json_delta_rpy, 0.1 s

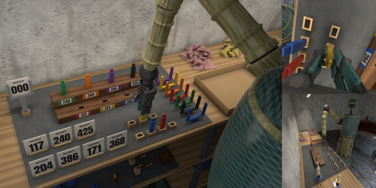R 613 -310 107, 0 -1 -100, 85 -53 1, 23. Base. Camera 152 632 1121, 35 -67 -66, -85 -52 8

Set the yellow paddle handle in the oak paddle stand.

{"arm": {"grip": 0.01}}
